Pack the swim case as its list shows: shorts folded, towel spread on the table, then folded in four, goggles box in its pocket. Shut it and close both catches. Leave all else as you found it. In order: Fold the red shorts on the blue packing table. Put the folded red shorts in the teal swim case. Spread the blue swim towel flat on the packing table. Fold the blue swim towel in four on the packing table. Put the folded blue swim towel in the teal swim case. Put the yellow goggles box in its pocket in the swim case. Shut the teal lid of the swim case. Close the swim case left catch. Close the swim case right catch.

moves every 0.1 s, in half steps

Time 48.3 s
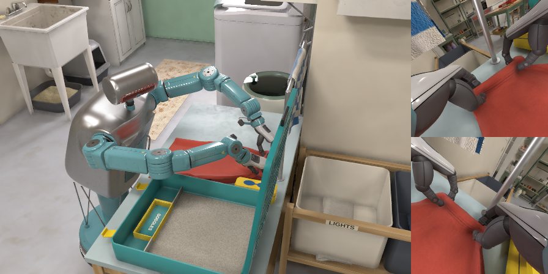C536 R542775563505596529599500484006t517542619i520560623m504566623e449725522 L553775592486596474413501549004t517457620i521441623m504435623e496721676

R494508503t499495503i500500501 L496508503i500500501m500502501
R494508503t499494503i500501501m500498501 L494510503t499509503i500497501m500500501
R494510503t499500501i500498500m500497501 L492510503t498510503i500496501m500500501
R494510503t499502500i500497500m500496501 Lt499510503i500495501
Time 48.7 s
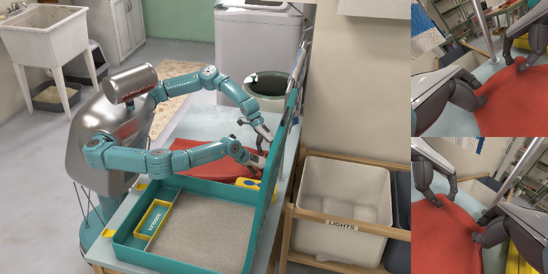C536 R541775564505596529599499484009t517539622i520561624m504564624e449725521 L552775592487596474413501549011t517462622i521439624m505435624e496720676

R494510503t500509497i500491498m500494499 L494512503t499506503i500500501m500503501
R492512503t501512495i500490497m500493498 L492512503t499498500i500504499m500501500
Rt502521490i500484494m500489497 L492512503t501486495i500513496m500505498
R494510501t502521490m500490497 L494512503t502474488i499520492m500509496
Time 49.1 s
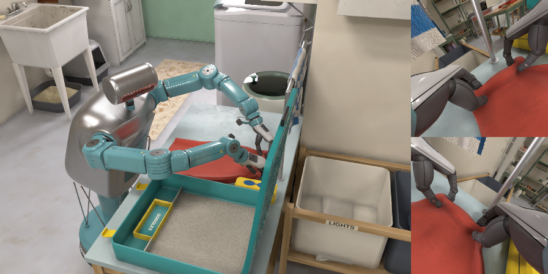C536 R540775564505596529599499484003t517542621i521557624m504562624e448725521 L551775593487596474413501549007t517460622i521441624m505436624e496720677

R494510501t502523489i499483493m500490497 L494510503t503474487i499518492m500510496
R494510501t502524488i498482492m500490496
R492510501t502525487m500490496 L494508503i499517492m500508497
Ri497481491m501490496 L494510503t502477488i499518492
